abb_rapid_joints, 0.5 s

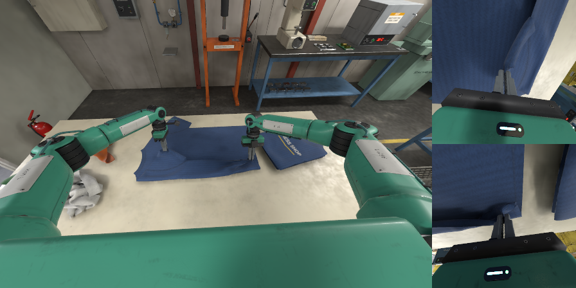R joints 70 32 -97 73 -83 90 -140, 559 -221 850, -48 0 -88, 0 -100 0, 4. L joints 67 32 -84 65 86 -92 -57, 631 260 868, -35 -1 -94, -94 0 35, 4. Torso joints 740. Base. Head -3 52. Camera 133 -4 1524, 62 -3 -79, -5 -100 0
T_ROB_R: MoveAbsJ [69.8,32.2,-97.1,73.2,-82.5,89.5,-139.6], vmax, fine, tool0;
T_ROB_R: g_MoveTo 4.2;
T_ROB_L: MoveAbsJ [66.5,31.9,-84.0,64.9,86.3,-92.5,-57.0], vmax, fine, tool0;
T_ROB_L: g_MoveTo 4.0;
Set_torso [739.7];
Set_base [0.0,0.0,0.0];
Set_head [-2.9,51.6];

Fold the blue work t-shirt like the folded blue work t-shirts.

T_ROB_R: MoveAbsJ [67.7,26.4,-97.2,60.7,-80.2,93.1,-146.2], vmax, fine, tool0;
T_ROB_R: g_MoveTo 4.1;
T_ROB_L: MoveAbsJ [64.6,22.5,-84.3,45.3,85.2,-91.5,-66.9], vmax, fine, tool0;
T_ROB_L: g_MoveTo 4.3;
Set_base [0.0,-0.1,0.0];
Set_head [-3.0,51.5];
